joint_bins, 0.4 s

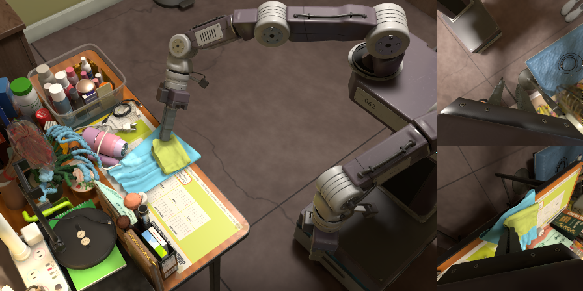R joints 46 83 37 49 58 -55, 575 -482 749, 58 32 -75, 14 87 47, 3. L joints -14 56 54 0 70 -36, 550 60 863, 0 0 -100, 77 64 0, 30. Torso joints 579. Camera 1012 257 1905, -38 -43 -82, -76 65 0

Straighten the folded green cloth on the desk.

127 127 130 129 127 127 7 128 128 128 128 128 128 71 128
